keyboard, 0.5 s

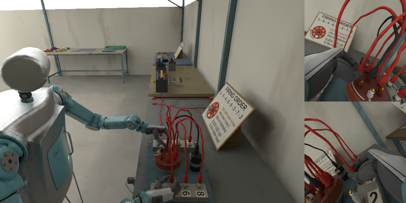R 67 616 571, 39 15 91, 92 -9 -38, 12, tips 20 36 124, 22 63 126, 4 62 125. L 65 586 771, 44 46 -77, -89 8 -46, 10, tips 19 -33 124, 21 -60 125, 4 -57 124. Base. Camera 699, -1 41 91, 100 2 0

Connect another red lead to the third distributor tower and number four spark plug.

R> d1 r15 x11 L> r15 x10
